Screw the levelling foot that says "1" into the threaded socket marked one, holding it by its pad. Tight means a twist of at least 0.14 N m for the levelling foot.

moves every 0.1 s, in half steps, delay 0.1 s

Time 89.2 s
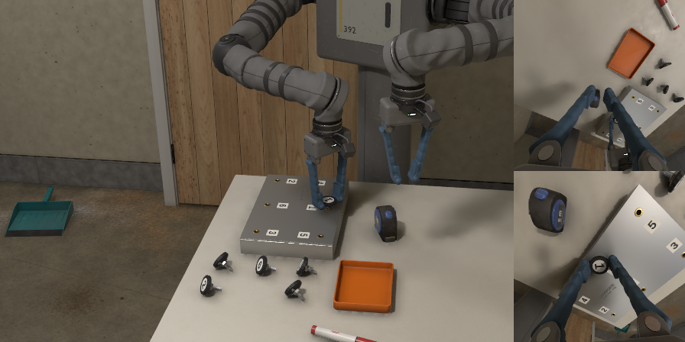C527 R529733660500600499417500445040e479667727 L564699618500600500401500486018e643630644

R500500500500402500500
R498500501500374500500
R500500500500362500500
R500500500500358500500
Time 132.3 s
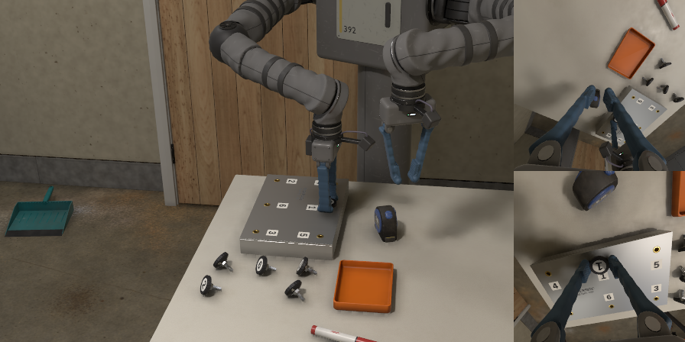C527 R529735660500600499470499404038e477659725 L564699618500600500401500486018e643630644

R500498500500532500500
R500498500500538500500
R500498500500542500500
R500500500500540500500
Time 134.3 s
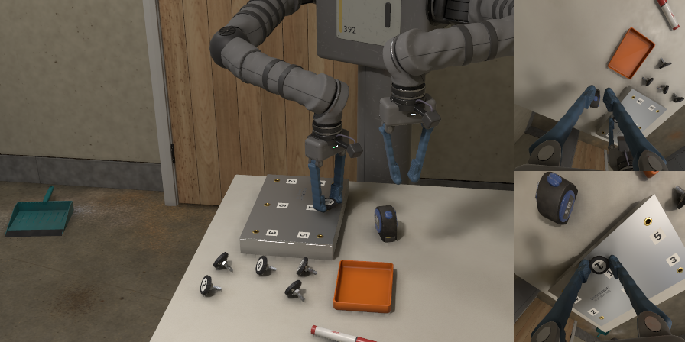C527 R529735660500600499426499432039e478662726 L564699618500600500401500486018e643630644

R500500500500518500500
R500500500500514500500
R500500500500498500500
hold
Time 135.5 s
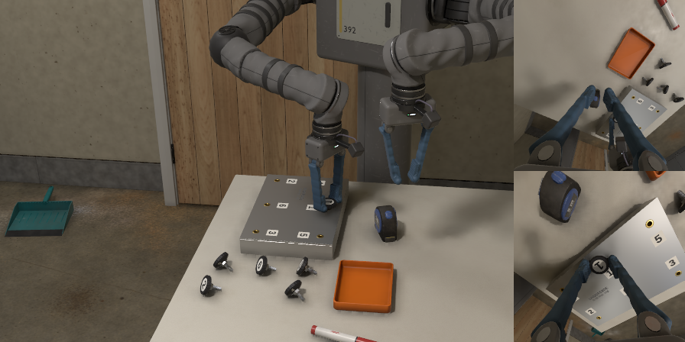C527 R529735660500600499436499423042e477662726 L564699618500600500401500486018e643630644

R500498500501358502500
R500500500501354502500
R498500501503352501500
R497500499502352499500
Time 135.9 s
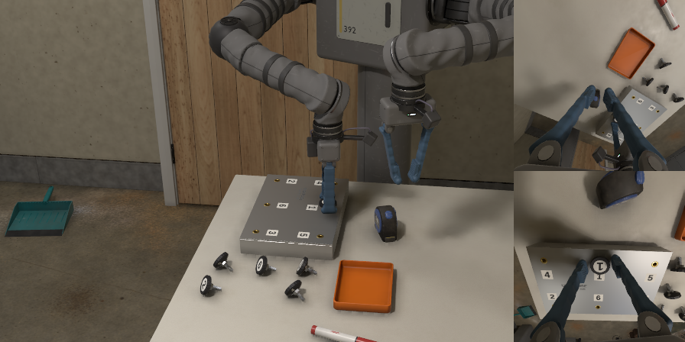C527 R529735660500600499508500400049e478656725 L564699618500600500401500486018e643630644

R499500498500350500500
R500498500500350500500
R500498500500350500500
R500498500500352500500
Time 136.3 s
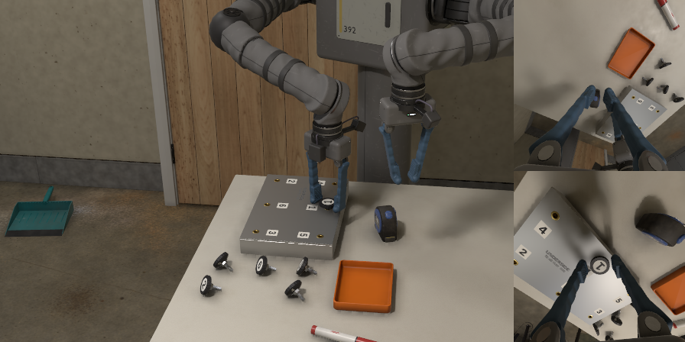C527 R529735660500600500579500438049e478651724 L564699618500600500401500486018e643630644

R500500500500352500500
R500500500500352500500
R500500500500352500500
R500500500502352499500e503484498
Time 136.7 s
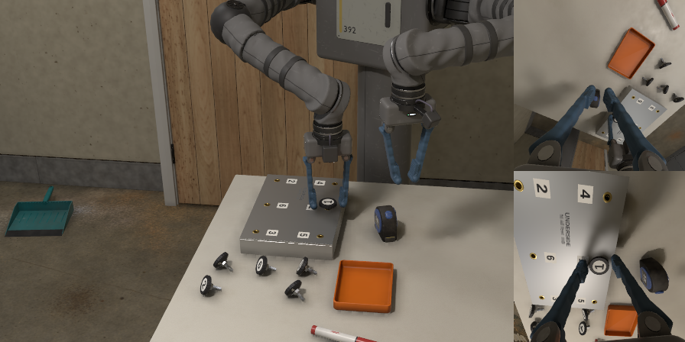C527 R529735660499600500599501516049e479646723 L564699618500600500401500486018e643630644

R500500500502352499500
R500500500502352499500
R499500498499350498500
R500500500500350500500
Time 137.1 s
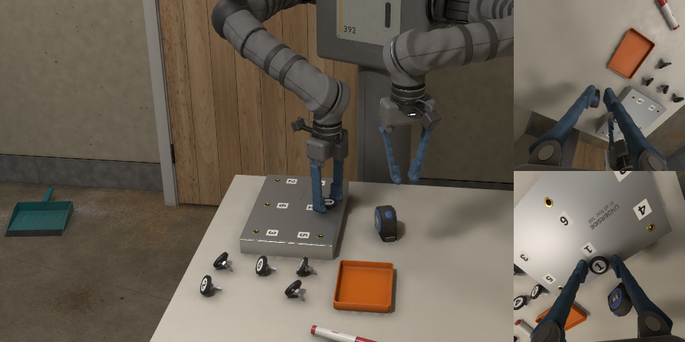C527 R529735660500600500556500583049e480643722 L564699618500600500401500486018e643630644

R500500500500350500500
R502498499500352500500
R500500500500352500500
R500500500500352500500
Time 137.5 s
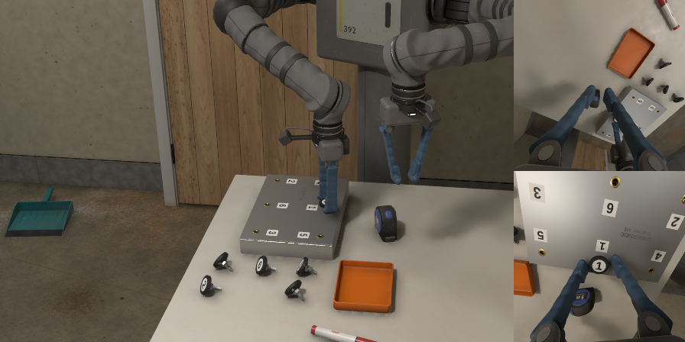C527 R529735660500600500488500599049e481640722 L564699618500600500401500486018e643630644

R500500500500352500500
R500500500500352500500
R500500500502358499500
R500500500502396499500
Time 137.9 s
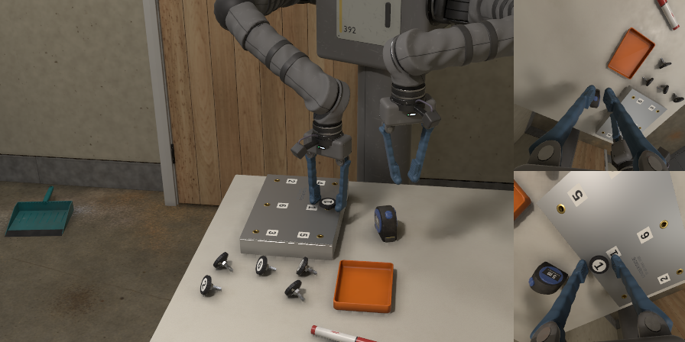C527 R529735660500600500414500551049e482637722 L564699618500600500401500486018e643630644

hold
R500500500500476500500
hold
hold
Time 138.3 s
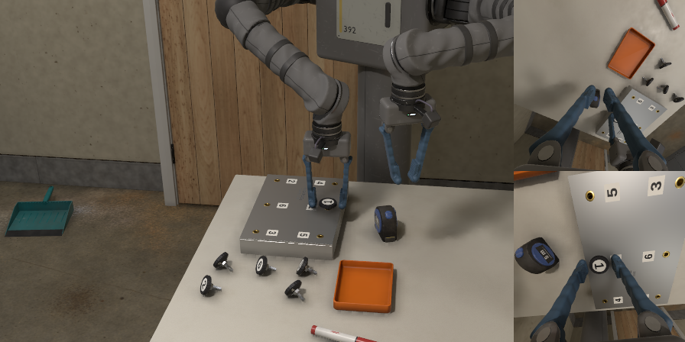C527 R529735660500600500402500518049e483637721 L564699618500600500401500486018e643630644

hold
R500500500500510500482
R500500500500522500500
R500500500500542500500
R500500500500560500500
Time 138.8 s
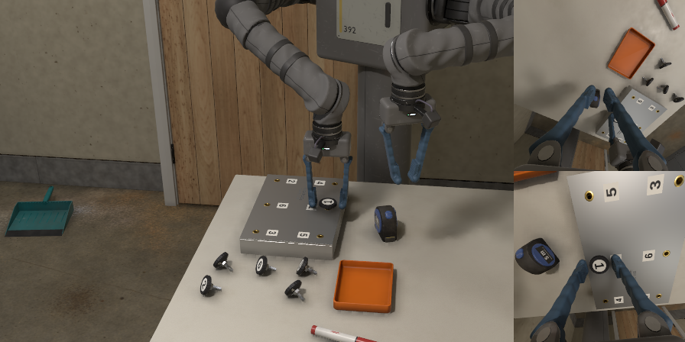C527 R529735660500600500402500521049e483637721 L564699618500600500401500486018e643630644

R500500500500574500500
R500500500500578500500
R500500500500484500500
hold
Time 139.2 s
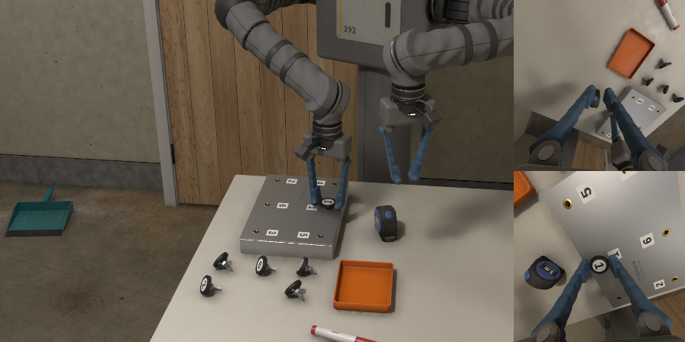C527 R529735660500600500416500554039e482637721 L564699618500600500401500486018e643630644

R500500500500456500490
hold
R500500500500492500500
R500500500500500500500
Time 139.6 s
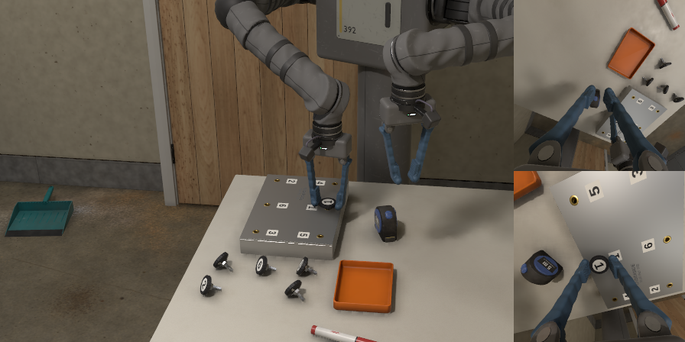C527 R529735660500600500408500539038e482637721 L564699618500600500401500486018e643630644

R500500500500512500500
R500500500500524500500
R500500500500534500500
R500500500500538500500
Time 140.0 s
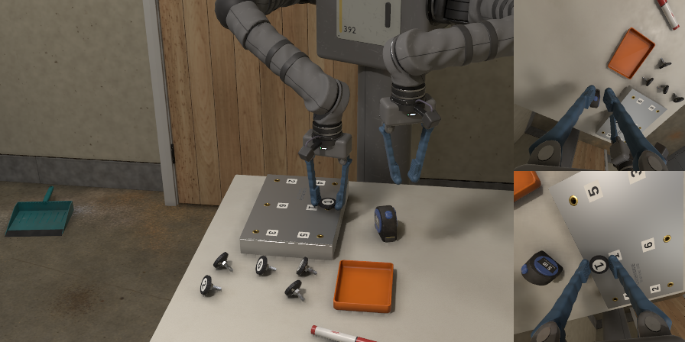C527 R529735660500600500410500543038e482637721 L564699618500600500401500486018e643630644

R500500500500540500500
R500500500500538500500
R500500500500534500500
R500500500500530500500
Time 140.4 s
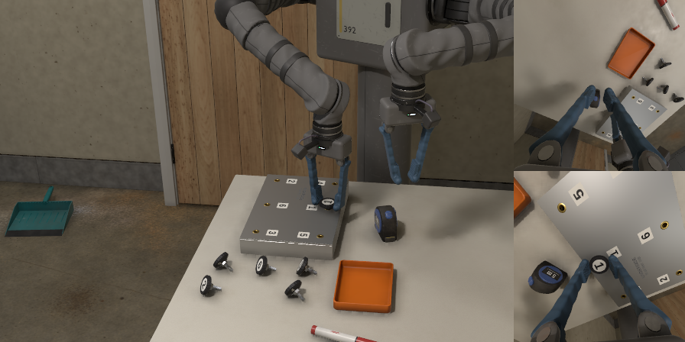C527 R529735660500600500420500559039e482637721 L564699618500600500401500486018e643630644

hold
hold
hold
hold
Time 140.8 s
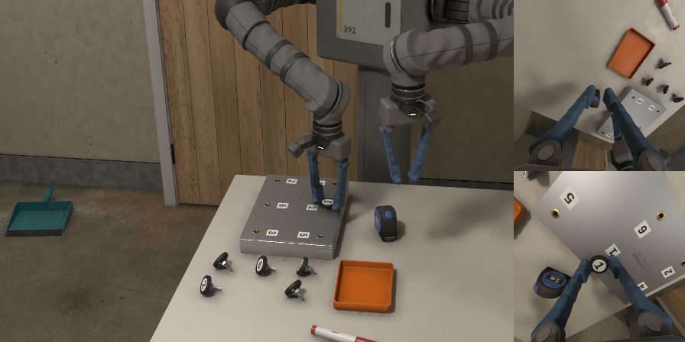C527 R529735660500600500427500568038e482637721 L564699618500600500401500486018e643630644

R499500498500504500537
hold
hold
hold
hold
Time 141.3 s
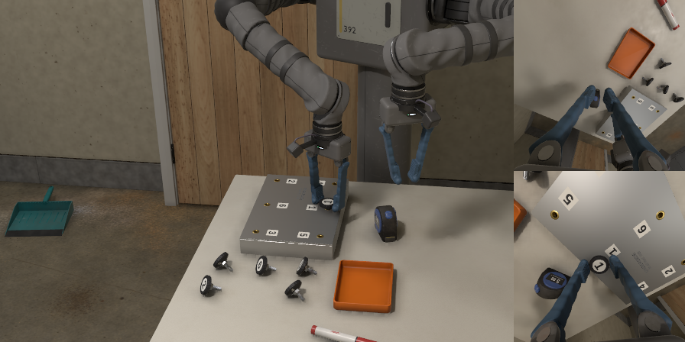C527 R529735660500600500428500569052e482637721 L564699618500600500401500486018e643630644

R501500502
hold
R500488500
R500474500
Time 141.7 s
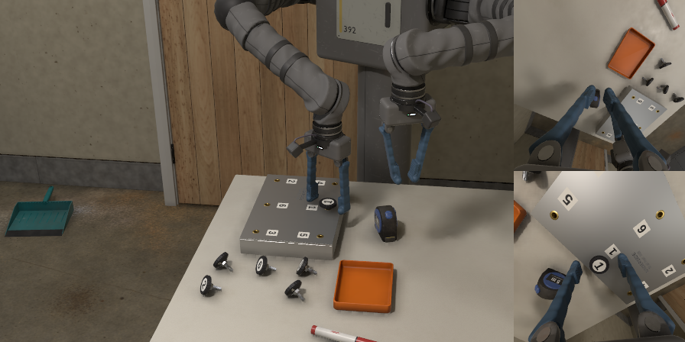C527 R529735660500600500428500570076e482637721 L564699618500600500401500486018e643630644

R500446500
R500420500
R500400500
R500392500
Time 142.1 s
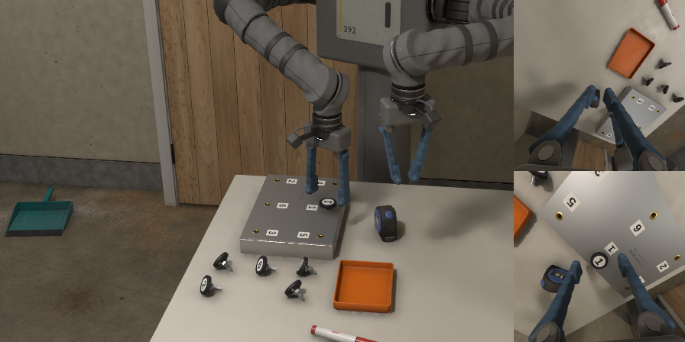C527 R529728660500600500428500570076e482633722 L564699618500600500401500486018e643630644

R500404500
R500426500
R501456502
hold
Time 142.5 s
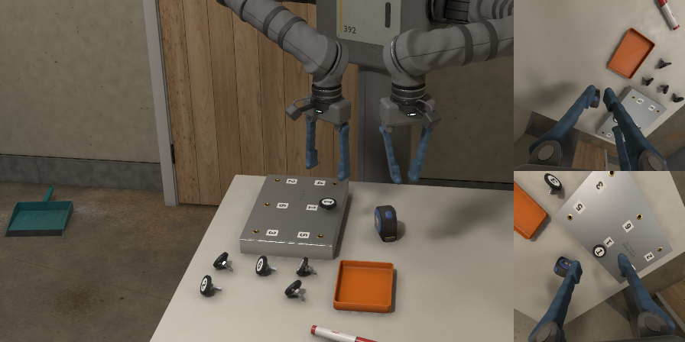C527 R529713660500600500428500570076e481623724 L564699618500600500401500486018e643630644

hold
hold
hold
hold
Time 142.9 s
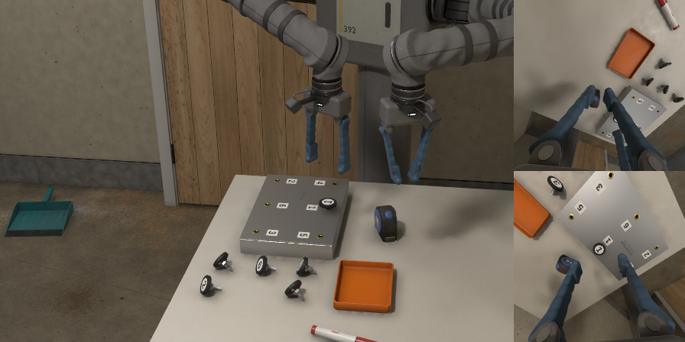C527 R529710660500600500428500570076e481622725 L564699618500600500401500486018e643630644

hold
hold
hold
hold
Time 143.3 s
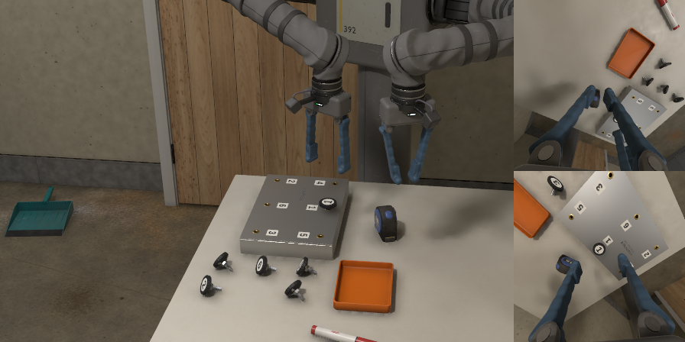C527 R529710660500600500428500570076e481622725 L564699618500600500401500486018e643630644

hold
hold
hold
hold
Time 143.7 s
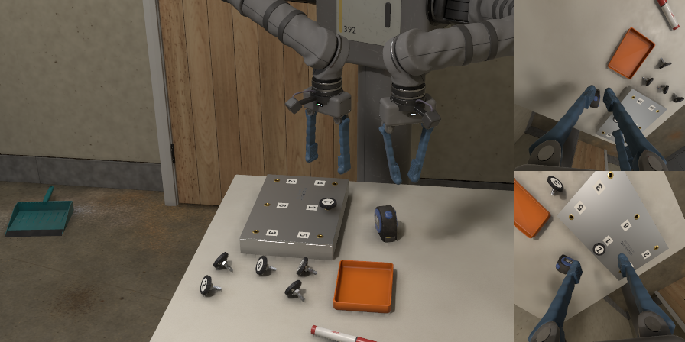C527 R529710660500600500428500570076e481622725 L564699618500600500401500486018e643630644

done
